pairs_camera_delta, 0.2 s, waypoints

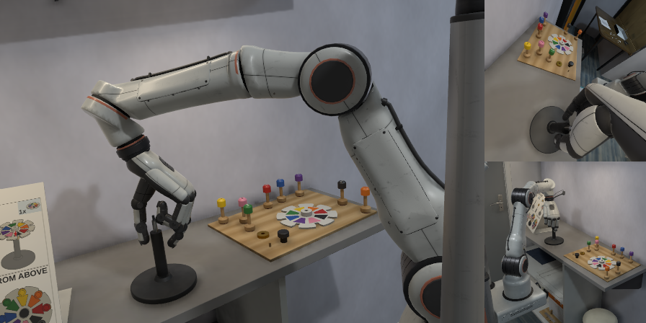R -177 161 848, -21 96 18, 95 16 27, 20, tips 21 38 177, 22 96 178, 9 62 98, -14 58 87, -31 57 79. Base. Camera 469, -10 -96 -26

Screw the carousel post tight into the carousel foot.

position x=-1 y=+0 z=+0 rotation rx=-2.2 ry=-23.4 rz=-6.8 grip=-1 thumb thumb_x=+0 thumb_y=+0 thumb_z=+0 index index_x=-1 index_y=+0 index_z=-1 middle middle_x=-1 middle_y=+0 middle_z=+7 ring ring_x=+0 ring_y=-1 ring_z=+4 little little_x=+1 little_y=+0 little_z=+2 | base forward=+0 left=+0 turn_left=+0.0
